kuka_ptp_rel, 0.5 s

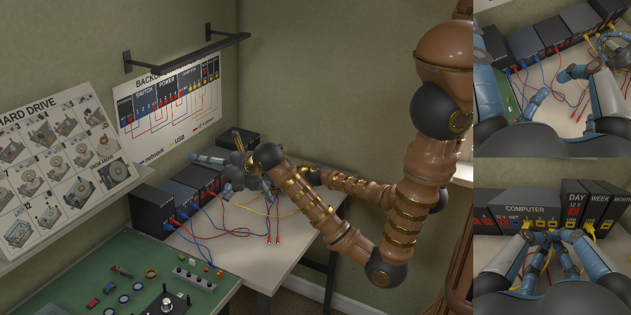R joints 80 -17 -66 90 51 -13 64, 773 -201 55, 98 -1 -21, -15 -73 -66, 1, tips 0 -9 178, 11 0 178, -1 11 178, -10 -1 178. L joints 44 1 -44 128 22 -84 113, 665 145 222, 65 -36 -66, 8 -84 53, 30, tips 0 25 163, 146 0 158, 0 -25 162, -146 0 157. Torso joints 457. Base. Camera -11 1209 1011, 45 -74 -49, -85 -52 0

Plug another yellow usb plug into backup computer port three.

R: PTP_REL {A1 2.55, A2 0.32, A3 -3.29, A4 -0.83, A5 -2.49, A6 1.95, A7 -0.85}
R: GRIP(0.0)
L: GRIP(30.0)
